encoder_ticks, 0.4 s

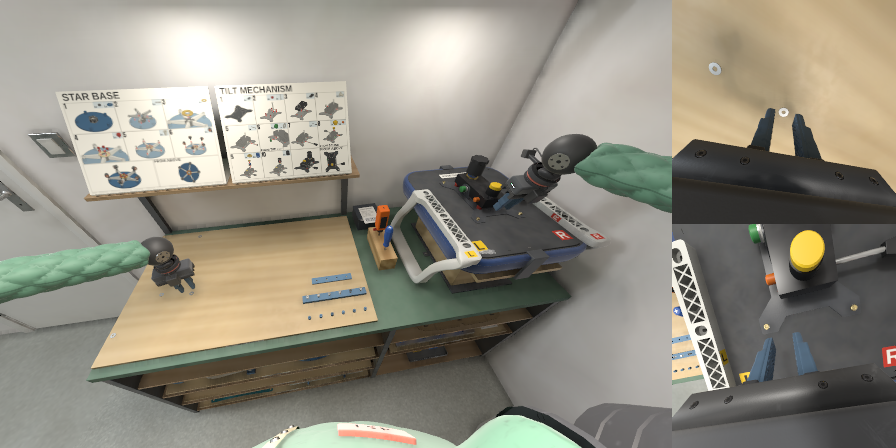R joints 103 91 -105 119 81 -72 26, 630 -578 1099, 30 2 -95, 6 -100 0, 26. L joints 78 70 -111 105 76 -60 58, 641 497 791, 0 0 -100, 32 -95 0, 26. Torso joints 768. Base. Head -6 43. Camera 143 -10 1532, 72 -7 -69, -10 -100 0
3219,3080,858,3401,2970,1227,2342,26,2939,2846,780,3241,2912,1369,2708,26,768,0,0,2048,1983,2536

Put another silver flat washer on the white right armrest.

3270,3006,802,3487,2991,1161,2495,26,2941,2845,775,3239,2913,1373,2707,26,770,0,0,2048,1983,2536
